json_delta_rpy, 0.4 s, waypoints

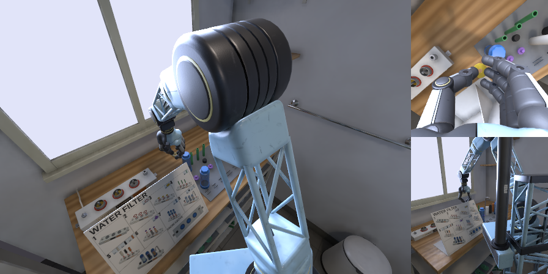R 629 303 1039, 19 -3 -98, -5 -100 2, 11, tips 0 -14 174, 30 13 176, 0 20 179, -30 13 177. Base. Camera 25 195 1636, 76 -8 -64, -10 -99 0

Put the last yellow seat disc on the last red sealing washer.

{"arm": {"position": {"x": -33.6, "y": 144.3, "z": -36.2}, "rotation": {"roll": -0.2, "pitch": -4.6, "yaw": 21.7}, "grip": 0.00, "thumb": {"thumb_x": 0.0, "thumb_y": 5.1, "thumb_z": -2.3}, "index": {"index_x": 0.0, "index_y": 0.3, "index_z": 0.0}, "middle": {"middle_x": 0.0, "middle_y": -6.9, "middle_z": -2.3}, "ring": {"ring_x": 0.0, "ring_y": -0.6, "ring_z": -0.4}}, "base": {"forward": 0.3, "left": 0.0, "turn_left": 0.0}}
